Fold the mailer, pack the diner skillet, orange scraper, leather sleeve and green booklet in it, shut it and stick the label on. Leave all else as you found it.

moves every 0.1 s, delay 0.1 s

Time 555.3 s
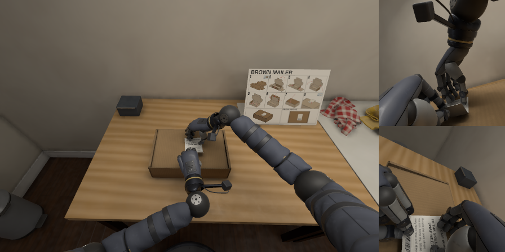C548 R508648359493600498413495548032t515523624i521570625m504570625r487571622l473573609e585610291 L506645341506566575531570436000t515460623i517450625m506455562r490457556l478458551e439636252 E500548

Lt500503500i499497500
Lt500504500i499496500
Rt500501500 Lt500512501i498487500m500501505r500502503l500502504
Lt499514501m500501504r501503504l500501503
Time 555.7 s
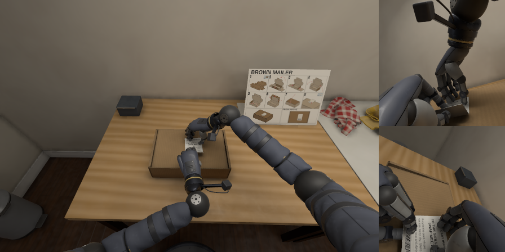C548 R508648359493600498413495548032t515523624i521570625m504570625r487571622l473573609e585610290 L506645341506566575531570436000t516463623i516446625m506455562r490457556l478458551e439636252 E500548

Lt500515501m500501507r500502506l501502506
Lt501512501m500500503l501500503
Lm500500502r500500502l500500503
Lm500500502r500500502l500500502
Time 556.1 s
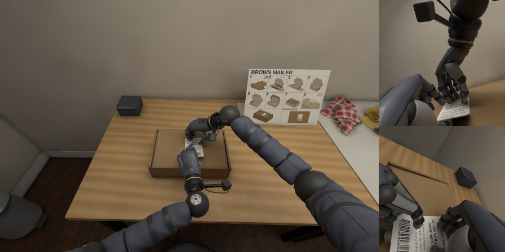C548 R508648359493600498413495548033t515523624i521570625m504570625r487571622l473573609e585610290 L506645341506566575531570436016t513477624i515435625m507456569r490460562l478460557e439636252 E500548

Rt500502500 Lt502504501r500500502
L501499499t503503501m500500502r500500502
L501498497t503502501m500500502r500500502l501500501
L501497495t503501501m500500502r500500502
Rt500503500 L501496492t503500500m500500502
